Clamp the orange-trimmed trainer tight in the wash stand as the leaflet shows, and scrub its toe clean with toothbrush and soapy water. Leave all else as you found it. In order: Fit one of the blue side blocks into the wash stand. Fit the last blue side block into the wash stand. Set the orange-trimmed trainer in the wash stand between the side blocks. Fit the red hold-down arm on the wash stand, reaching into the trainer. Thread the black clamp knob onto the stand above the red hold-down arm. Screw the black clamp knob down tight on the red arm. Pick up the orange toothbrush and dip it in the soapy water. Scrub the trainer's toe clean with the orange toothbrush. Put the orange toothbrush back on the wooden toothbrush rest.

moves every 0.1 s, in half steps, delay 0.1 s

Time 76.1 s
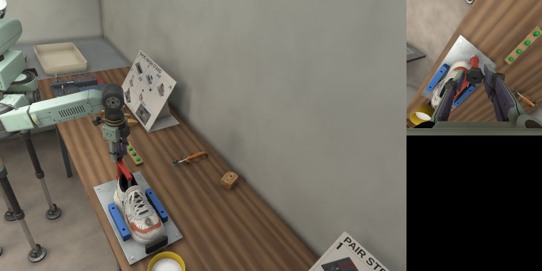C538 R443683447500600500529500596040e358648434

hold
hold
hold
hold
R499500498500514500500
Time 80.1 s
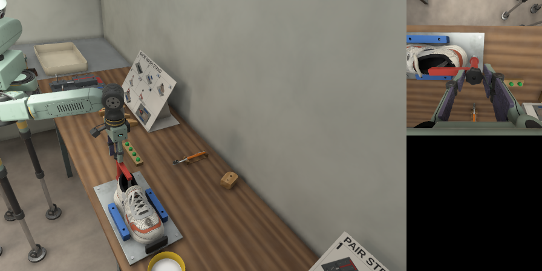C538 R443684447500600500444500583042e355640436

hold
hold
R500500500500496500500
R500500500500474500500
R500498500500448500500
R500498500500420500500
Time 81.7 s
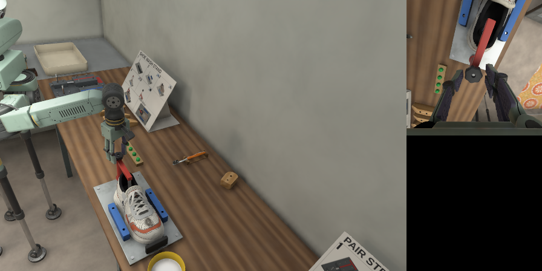C538 R443683447500600499448499415047e358649434

R500500500500390500500
R500498500500390500500
R500500500501390502500e501496502
R500500500501392502500
R500498500500392500500e502504499
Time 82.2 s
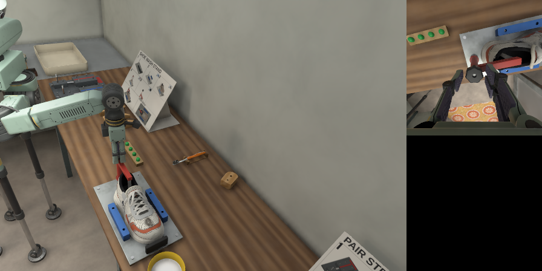C538 R443683447500600500537500407047e358649434

R500502500500388500500e496492501
R500500500500390500500
R500498500500392500500
R500502500500390500500e500500500
R500502500500390500500e497486503
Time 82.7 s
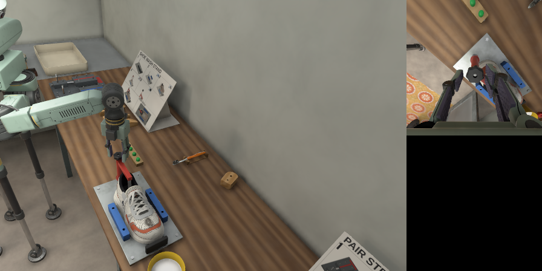C538 R443683447500600500600500494047e358650434

R498498501500390500500
R499500498500390500500e506508498
R502502499498392501500e499494503
R500500500498412501500
R498498501500432500500
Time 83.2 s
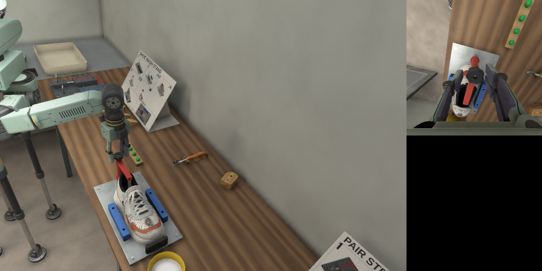C538 R443684447500600500558500581047e358649434

R500500500501462502500
hold
R500500500500498500500
R500500500500500500475
hold
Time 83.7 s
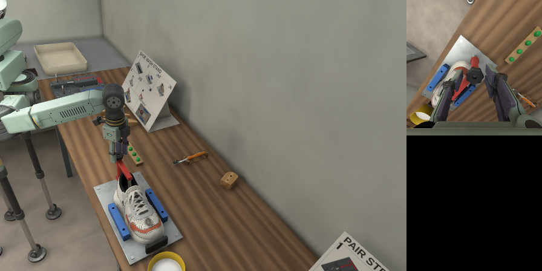C538 R443683447500600500529501596047e358650434

hold
hold
hold
hold
hold
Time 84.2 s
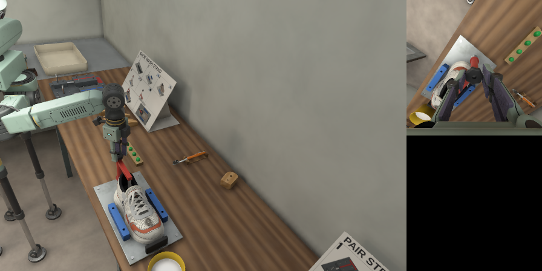C538 R443683447500600500529500596034e358650434

hold
R499500498500504500500
R499500498499526498500
R499500498499552498500
R499500498500580500500
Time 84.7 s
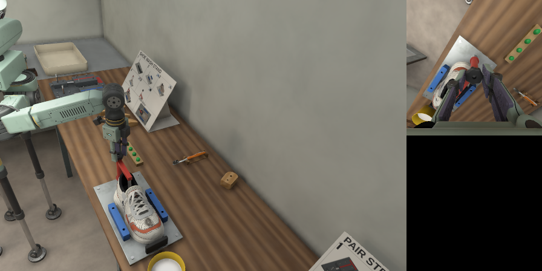C538 R443683447500600500536500593034e358649434

R499500498500600500500
R499500496499610498500e487470506
R499500496499614498500
R499500496499612498500
R497500497499614498500
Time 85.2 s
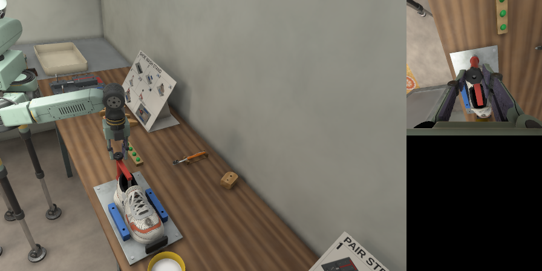C538 R444684447500600500595500532034e357643436

R497500497499614498500e496496499
R496500495499612498500
R496500495497612499500e497502499
R494500496498614501500e497502499
R495500498498614501500
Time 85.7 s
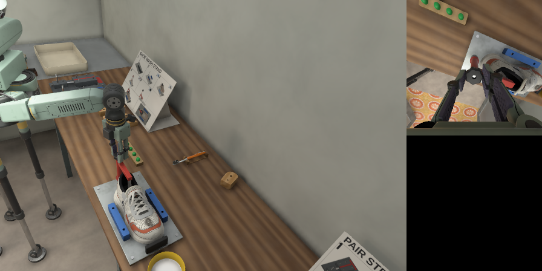C538 R444684447500600500576500435034e356641436

R495500498498614501500e497498499
R495500498498612501500
R493500498498614501500e499504498
R493500498498614501500e499506498
R494500500499612503500
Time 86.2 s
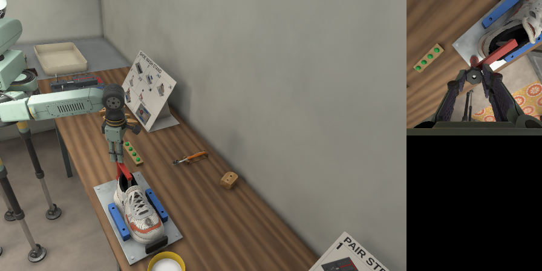C538 R444684447501600500483500401034e356641436

R494500500501610502500e500500500
R494500500501612502500e499502498
R494500500501612502500e498496501
R496500501501612502500e502502499
R496500501500610500500
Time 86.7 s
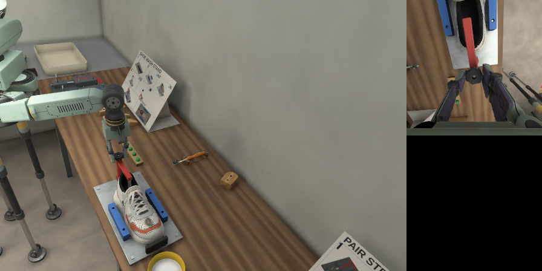C538 R444684447501600499407500464034e355641436

R496500501500612500500e501506497
R496500501500612500500
R496500501500608500500e496496501
R498500501500594500500e501510496
R498500501500568500500
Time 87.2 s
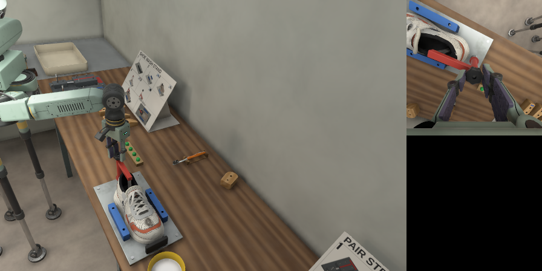C538 R444684447500600499421500561034e356640437

R498500501500538500500
hold
hold
R498500501500500500513
hold
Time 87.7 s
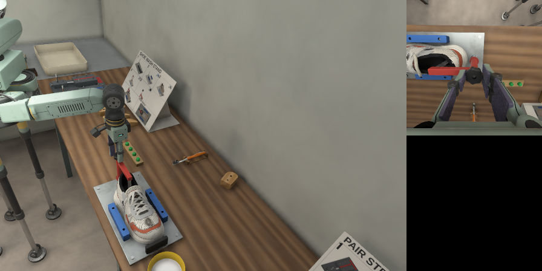C538 R443684447500600499443500582034e356641436

hold
hold
R502500499500496500500
R502498499500476500500
R500498500500450500500
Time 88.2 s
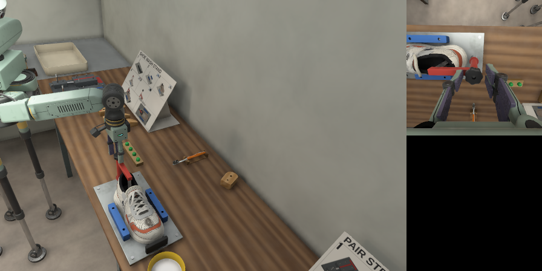C538 R443684447500600499443500582047e356641436

R500498500502420499500
R500500500502400499500e509530490
R500500500500392500500
R500500500501388502500
R500500500501390502500
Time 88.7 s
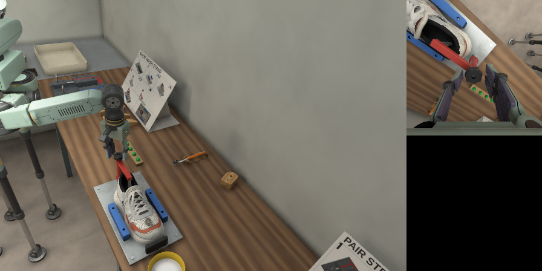C538 R443683447500600500402500521047e357647434

R500502500500390500500e504506499
R500502500500392500500e498496501
R498498501500392500500
R500500500500390500500e500498500
R500500500500390500500e499492503
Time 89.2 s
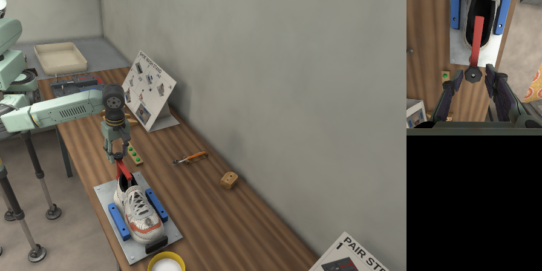C538 R443683447499600500424499435047e358649434

R500498500500390500500
R500500500501390502500e504508499
R500502500501388502500e501494502
R500500500500388500500
R500500500500388500500
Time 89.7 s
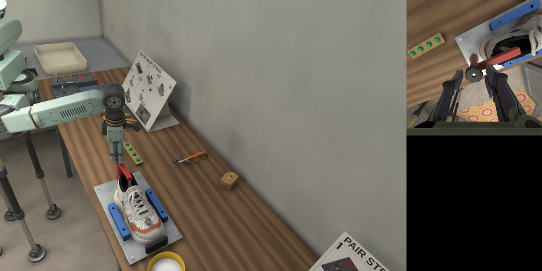C538 R443684447499600499526500404047e358648434

R500500500501392502500e499492503
R500500500501392502500
R500498500500390500500
R500502500500388500500e499502498
R500500500501388502500e497488503
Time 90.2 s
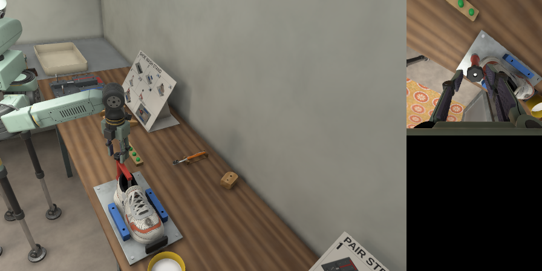C538 R443683447500600499596500473047e359650434

R500498500501390502500
R500500500500390500500e501508497
R500502500500388500500e496496499
R500500500501392502500
R500498500501412502500
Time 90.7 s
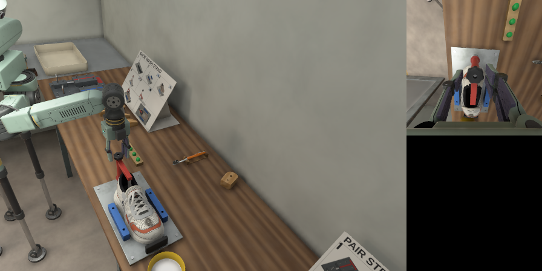C538 R443684447500600499572501569047e358649434

R500502500500434500500
R500500500500462500500
hold
R500500500500498500500
R500500500500500500475
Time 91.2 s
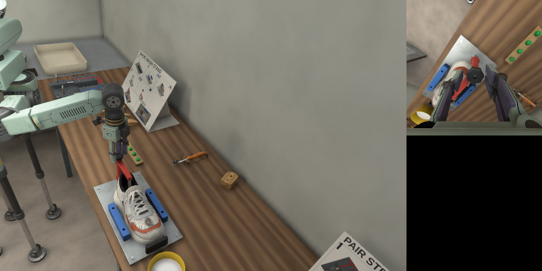C538 R443683447500600499529501596047e359651433

R500500500
hold
hold
hold
hold
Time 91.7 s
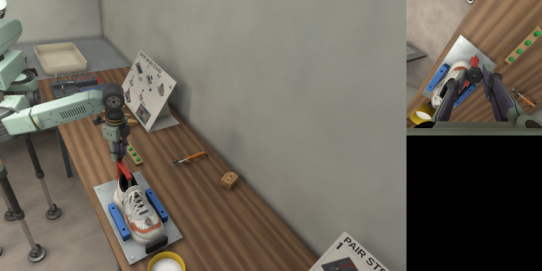C538 R443683447500600499529501596034e359651433

hold
hold
R499500498500504500500
R499500498500526500500
R499500498500552500500
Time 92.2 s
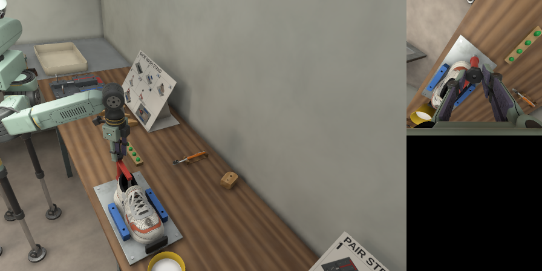C538 R443683447500600499530501595033e359651433

R499500498500580500500e493480504
R499500498499600498500
R499500498499610498500
R499500496499612498500
R499500496499614498500
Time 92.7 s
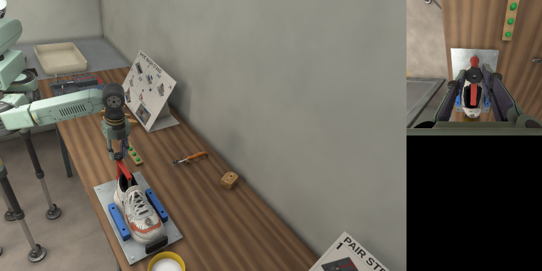C538 R443683447500600499581501559033e357646435

R499500496497614499500
R499500496497612499500
R496500495497612499500e494494502
R496500495497612499500
R496500495497612499500e497500499
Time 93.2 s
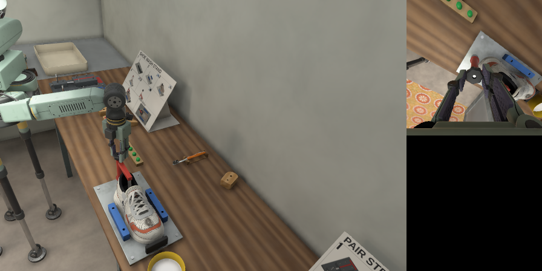C538 R444683447499600500587501451033e357642436

R494500496497612499500e497502497
R494500496497614499500
R494500496498612501500e493500498
R493500498498610501500
R493500498498612501500e496494501
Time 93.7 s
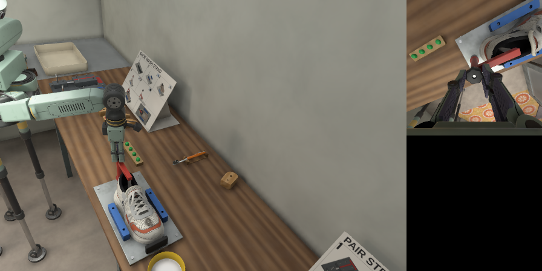C538 R444683447500600500504500400033e356641436

R493500498499614503500e499504498
R493500498499612503500
R494500500499610503500e500498500
R494500500499610503500e502504499
R494500502501612502500e500500500
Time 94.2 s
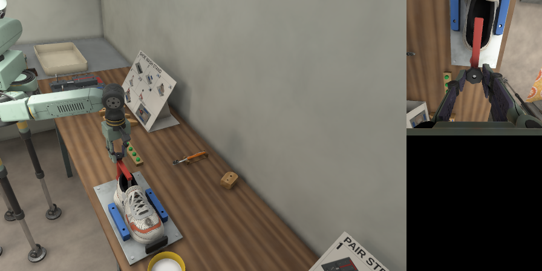C538 R444683447501600500416500446033e356641436

R494500502501610502500e502504499
R496500501501610502500
R496500501500614500500e500500500
R496500501500608500500e501504497
R496500501500590500500
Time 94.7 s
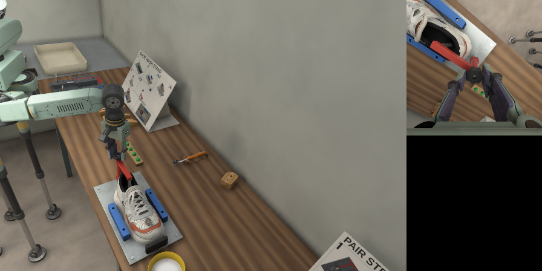C538 R444684447500600500410500544033e356641436

R498500501500568500500
R498500501500538500500
R498500501500514500500
hold
hold
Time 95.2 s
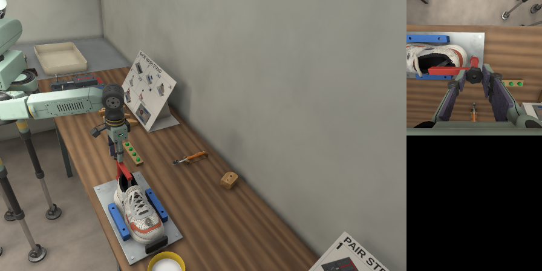C538 R443684447500600500444500583033e355639437

R498500501500500500514
hold
hold
hold
hold
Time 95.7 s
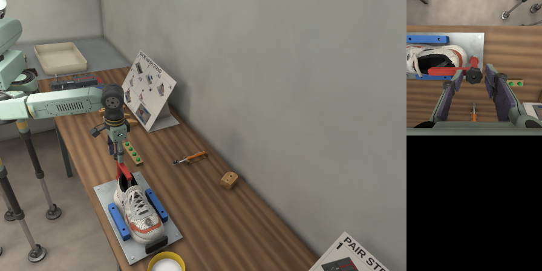C538 R443684447500600500444500583047e355639437

hold
R500500500500486500500
R500500500500462500500
R500500500500434500500
R501500502500408500500
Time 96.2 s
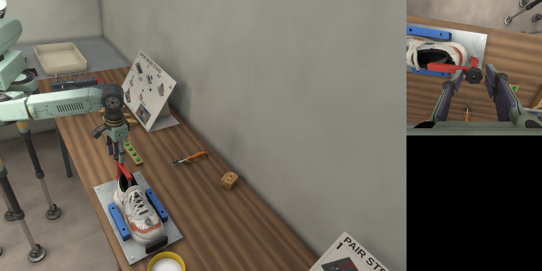C538 R443684447500600500429500570047e355640437

R503502501501396502500
R500500500501390502500
R500500500500388500500
R500500500500390500500e506528492
R500500500500390500500
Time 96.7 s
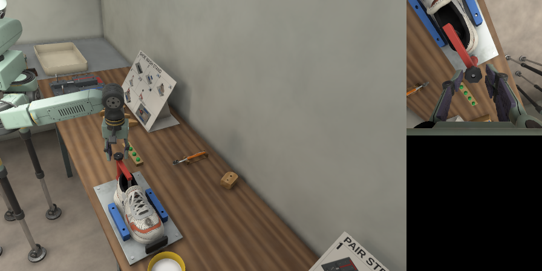C538 R443683447500600500402500480047e357646435

R500500500500390500500e502504499
R500500500498390501500
R500500500498388501500e502504499
R500502500501390502500e502502499
R500500500501390502500e496492501
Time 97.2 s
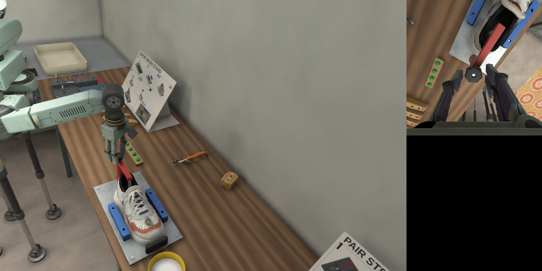C538 R443684447500600499466499406047e358649434

R500498500500390500500
R500500500500392500500
R500502500501390502500e496496501
R500500500501390502500
R500498500500392500500e500502500
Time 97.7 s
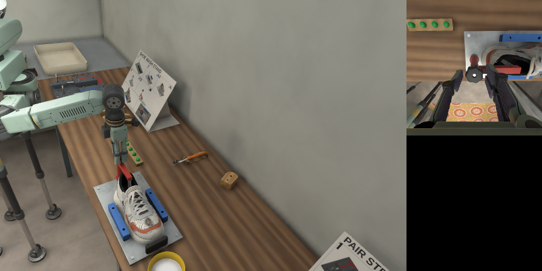C538 R443684447500600499564500423047e358649434

R500500500500390500500e496492501
R500500500500390500500
R500498500500390500500
R500502500501390502500e501496502
R500500500501390502500e497488503
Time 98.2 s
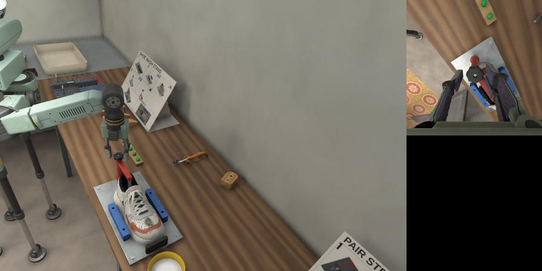C538 R443683447500600500599500514047e358650434

R500498500500390500500
R500500500500392500500e499506498
R500502500500400500500e497490503
R500500500500420500500
R500498500500448500500
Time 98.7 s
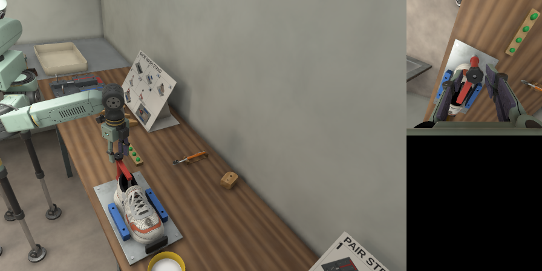C538 R443684447500600500551500586047e358648434

R500500500500476500500
hold
hold
R500500500500500500475
hold
hold
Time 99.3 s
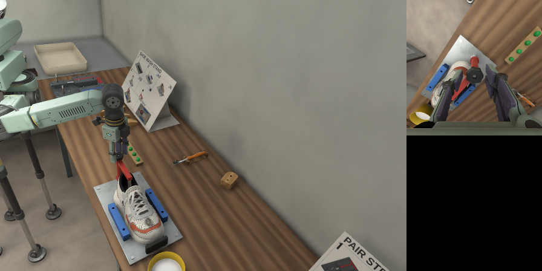C538 R443683447500600500529500596047e358649434

hold
hold
hold
hold
hold
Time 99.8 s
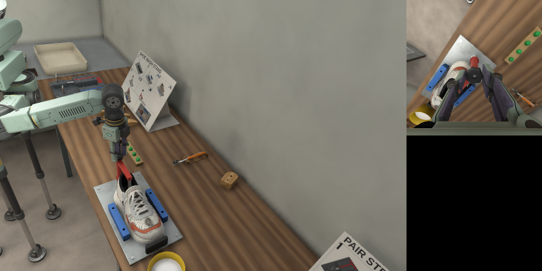C538 R443683447500600500529500596034e358649434

hold
hold
R499500498500526500500
R499500498500554500500
R499500498500582500500
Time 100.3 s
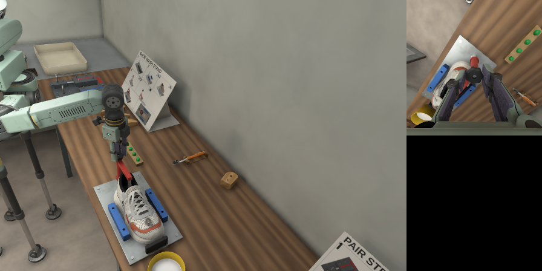C538 R443683447500600500531500595033e358649434

R499500498500600500500
R499500498500612500500
R499500498500614500500
R499500496500614500500e491468510
R499500496500612500500e493484504
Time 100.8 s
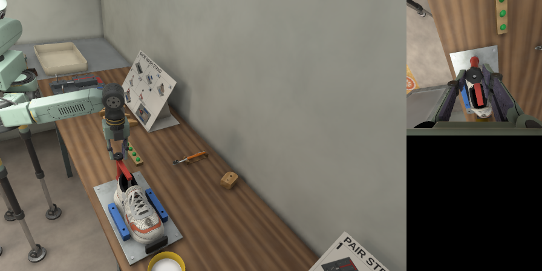C538 R444684447500600500595500531033e356644435

R499500496500612500500e496498499
R497500497500614500500
R496500495500612500500e499502498
R496500495500612500500
R494500496501614502500e496494501
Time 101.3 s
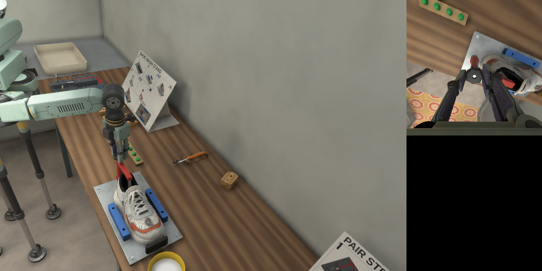C538 R444684447501600501576500435033e356641436

R495500498501614502500e499502498
R495500498501612502500
R495500498501610502500e499506498
R495500498501610502500
R493500498503610501500e498496501
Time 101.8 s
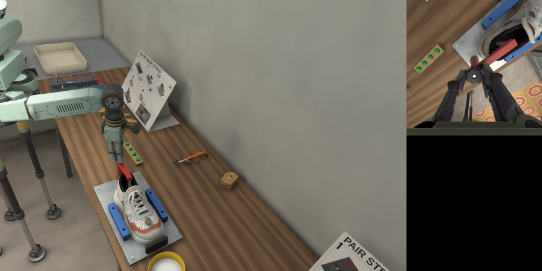C538 R444684447502600500482500402033e355641436

R493500498503614501500e501504497
R494500500503612501500
R494500500503612501500e501506497
R496500499503612501500
R496500499503612501500e501506497
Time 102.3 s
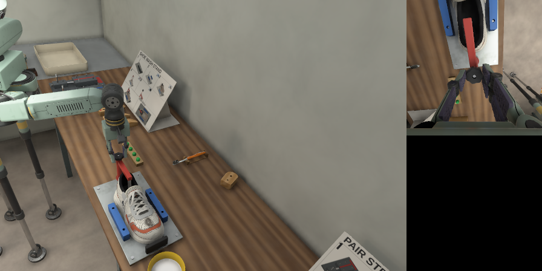C538 R444684447502600499411501455033e355641436

R496500499501608502500e503508497
R500500500500486500500e499496503
hold
hold
hold
